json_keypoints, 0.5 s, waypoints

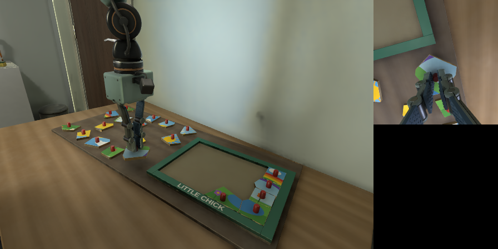R 411 5 800, 1 0 -100, -99 -14 -1, 10. Base. Camera 168 -403 1061, 67 62 -41, 69 -72 4
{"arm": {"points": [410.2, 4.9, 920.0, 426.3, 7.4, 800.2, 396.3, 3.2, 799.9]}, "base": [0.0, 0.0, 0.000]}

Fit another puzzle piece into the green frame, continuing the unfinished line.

{"arm": {"points": [446.7, -72.7, 927.2, 453.7, -64.0, 807.3, 441.2, -79.6, 807.1]}, "base": [-0.1, 0.0, 0.000]}
